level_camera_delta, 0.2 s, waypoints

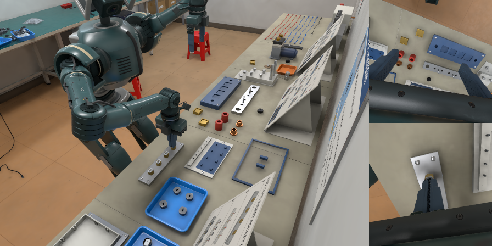R -70 682 775, -1 100 1, 86 1 -51, 2. L 40 403 1092, 0 100 0, 39 0 92, 110. Base. Camera 725, -2 60 80, 100 3 0

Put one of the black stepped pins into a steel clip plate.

R500501500500499500510 L500500499 B500499500
